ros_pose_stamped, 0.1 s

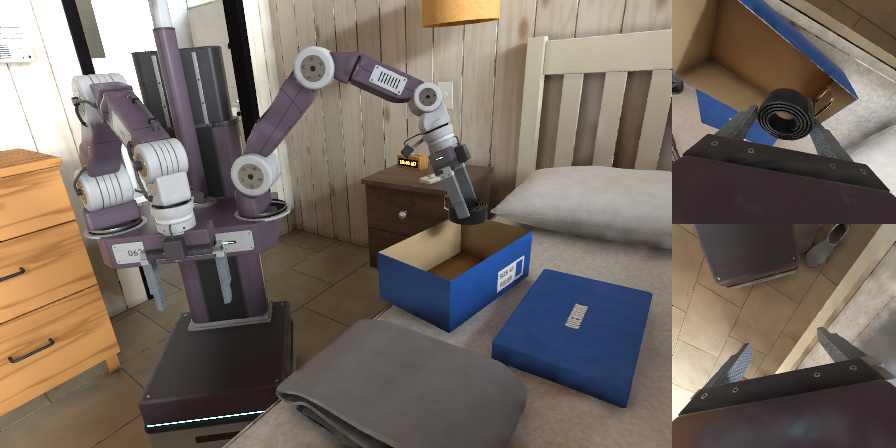R 399 81 639, 0 0 -100, 0 100 0, 110. L 219 671 693, 28 30 -91, -83 55 -8, 88. Camera 1081 320 1025, -93 5 -37, 9 99 -8
right_pose: {position: {x: 0.3987, y: 0.0813, z: 0.6387}, orientation: {x: 0.000, y: -1.000, z: 0.002, w: 0.001}}
right_gripper: {position: 0.1100}
left_pose: {position: {x: 0.2189, y: 0.6711, z: 0.6925}, orientation: {x: -0.468, y: 0.858, z: 0.065, w: 0.201}}
left_gripper: {position: 0.0877}

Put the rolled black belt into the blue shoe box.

right_pose: {position: {x: 0.3987, y: 0.0813, z: 0.6387}, orientation: {x: 0.000, y: -1.000, z: 0.001, w: 0.000}}
left_pose: {position: {x: 0.2624, y: 0.6353, z: 0.6845}, orientation: {x: -0.377, y: 0.902, z: 0.040, w: 0.209}}
left_gripper: {position: 0.0596}
